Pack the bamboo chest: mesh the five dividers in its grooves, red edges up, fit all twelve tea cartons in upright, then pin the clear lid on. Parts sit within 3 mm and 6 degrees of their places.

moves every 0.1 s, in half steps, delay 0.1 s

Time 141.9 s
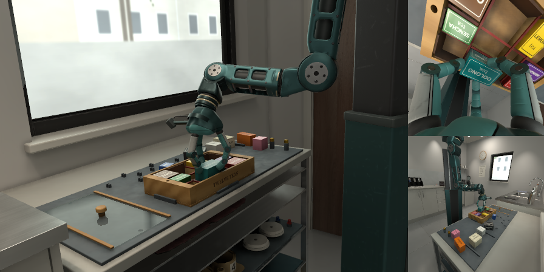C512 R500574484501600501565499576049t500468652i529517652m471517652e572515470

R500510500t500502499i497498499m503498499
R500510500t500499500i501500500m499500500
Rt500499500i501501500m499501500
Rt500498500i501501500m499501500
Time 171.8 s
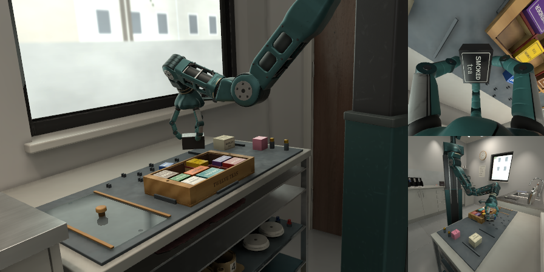C512 R489566546499600500456500410063t500460652i535520652m466519652e534527496

R482496375500436500500
R482500375498434499500
R484502381498438499500
R485504399498446499500
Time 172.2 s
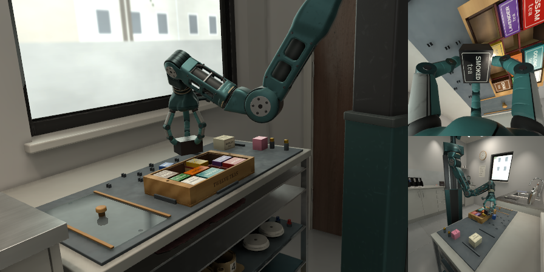C512 R485564520500600501501501400063t500460652i535520652m466519652e541535481

R488508420498458499500
R492514450497474501500
R496516474499488502500i489492497m511493497
R500512491i489492497m511493497
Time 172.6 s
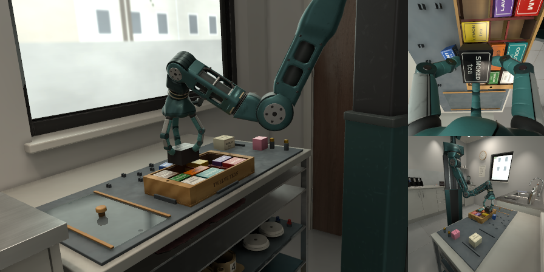C512 R483566503500600500532500405063t500460652i535520652m466519652e546538474

Ri489492497m511493497
R499500502498500499500i489492497m511493497
Ri489492497m511493497
R500498500i489492497m511493497
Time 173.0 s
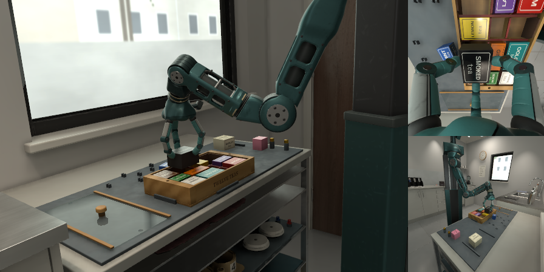C512 R483567502500600500534500406063t500460652i535520652m466519652e547539473

Ri489491497m511493497
Ri489491497m511493497
Ri489491497m511493497
Ri489491497m511492497
Ri489491497m511492497
R500500500i489491497m511492497
R500502500502500501500i489491497m511492497
R498504499i489491497m511492497
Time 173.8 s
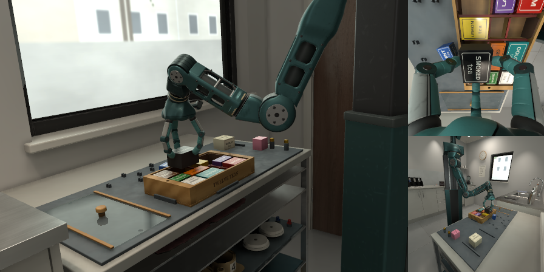C512 R483567502500600500534500406063t500460652i535520652m466519652e547539473

R499508497503500499500i489491497m511492497
R500512500i489491497m510492497
R500516500i489491497m510492497
R500516500i489491497m510492497
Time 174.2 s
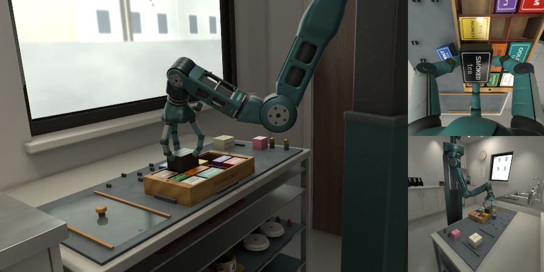C512 R482569501500600501534501406063t500460652i535520652m466519652e547539473

R499512502i489491497m510492497
R498510504i489491497m510492497
R497508501i489491497m510492497
R500508500i489491497m510492497
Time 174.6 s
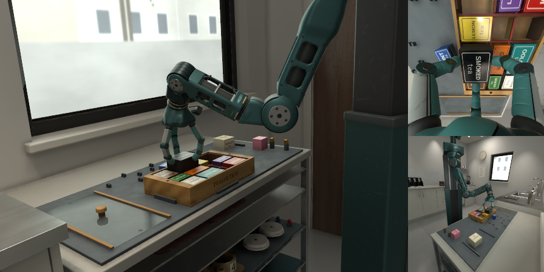C512 R482572502500600501534501406063t500460652i535520652m466519652e548539473

R500506500i489490497m510492497
R500506500i489490497m510492497
R500506500i489490497m510492497
R500506500i489490497m510492497
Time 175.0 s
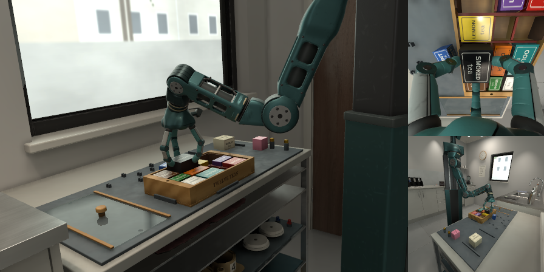C512 R482573502500600501534501406063t500460652i535520652m466519652e548539473

Ri489490497m510492497
Ri490490497m510492497
Ri490490497m510492497
Ri490490497m510492497
Ri490490496m510492497
R500504500i490490496m510492497
R502508501t500507498i492492497m508494498
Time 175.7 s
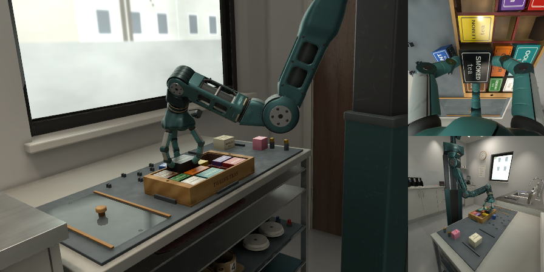C512 R482574502500600501534501406063t500460652i535520652m466519652e548539473

R502512501t500502500i497497500m503498500
R500510500t500499500i500500501m499500500
R500506500t500499500i501501500m499501500
Rt500498500i501501500m498501500
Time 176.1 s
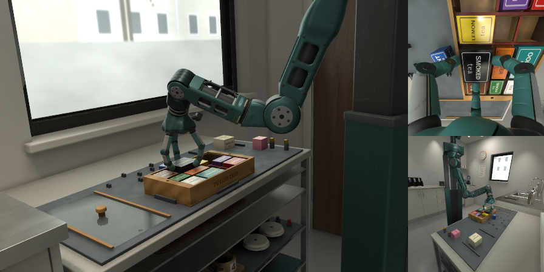C512 R482576502500600501534501406066t500459652i536521652m465520652e549540473

Rt500498500i502501500m498501500
Rt500497500i503502500m497502500
Ri502501500
R500498500t500498500m497502500
R501492503t500497500i502501500m496502500
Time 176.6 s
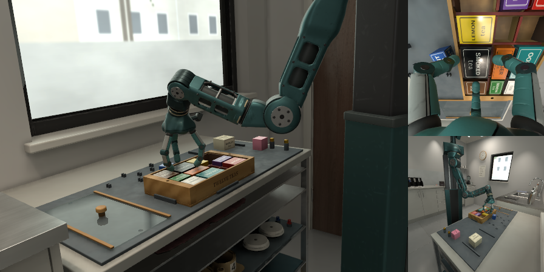C512 R482576502500600501534501406072t500456652i539522652m462522652e549540473

R503484508
R510482526i502501500
R520486549500502500500
R531492580500504500500
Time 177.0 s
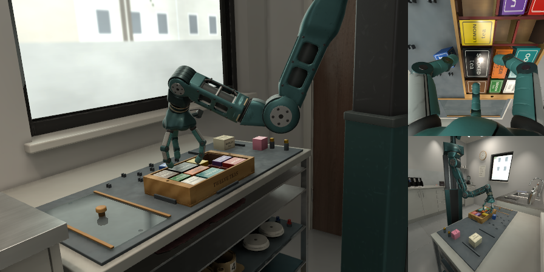C512 R483574504500600501534501406077t500453652i540523652m459524652e549540474

R542498605500506500500
R549500619500506500500
R550500622500506500500
R550500622500506500500
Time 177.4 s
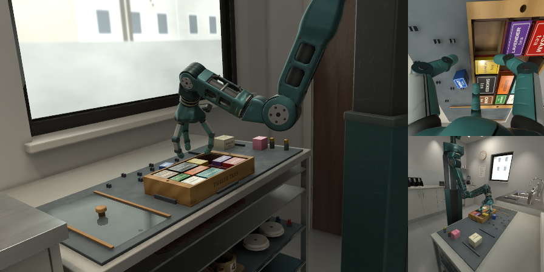C512 R491573525500600501530501405078t500453652i541523652m459524652e551540480

R550500622500508500500
R549500624502508501500
R549500624502506501500
R549498624502506501500
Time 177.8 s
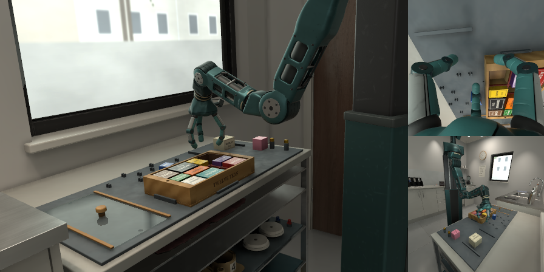C512 R501573551500600500525500403078t500453652i541524652m459524652e552537492

R549498624502506501500
R548498621502506501500
R548500616502506501500
R541500602502506501500
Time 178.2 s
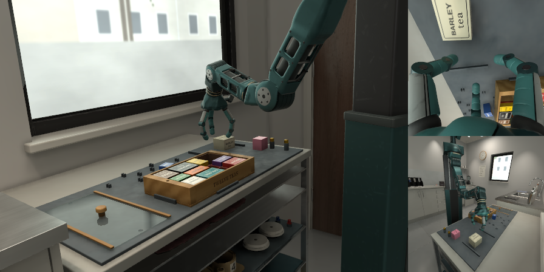C512 R512573577500600500521500402078t500453652i541524652m459524652e552530507

R533498581
R519498550503502499500
R508498526503502499500
hold
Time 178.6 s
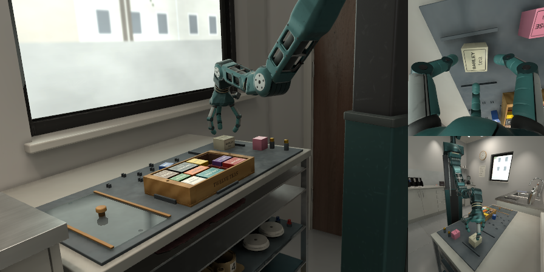C512 R519573595500600500518500402078t500453652i541524652m459524652e553522519

hold
hold
hold
R500502500
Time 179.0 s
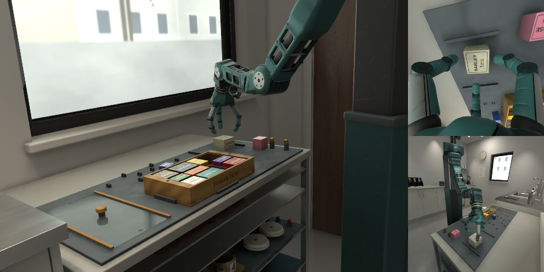C512 R519573596500600501518501402078t500453652i541524652m459524652e553522520

hold
hold
hold
R501506498
R503514499498500499500
